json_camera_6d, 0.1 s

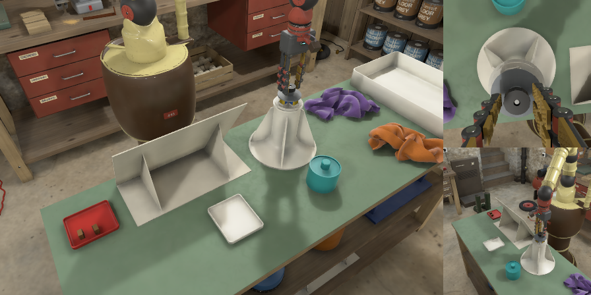R 221 -202 1069, 1 73 68, -89 32 -33, 43. Camera 1637, -2 -73 -68
{"arm": {"position": [0.221, -0.202, 1.069], "rotation": [0.459, 0.604, -0.652, -0.888, 0.322, -0.327], "gripper": 0.043}}

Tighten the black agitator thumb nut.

{"arm": {"position": [0.221, -0.202, 1.069], "rotation": [0.461, 0.601, -0.653, -0.887, 0.328, -0.324], "gripper": 0.003}}
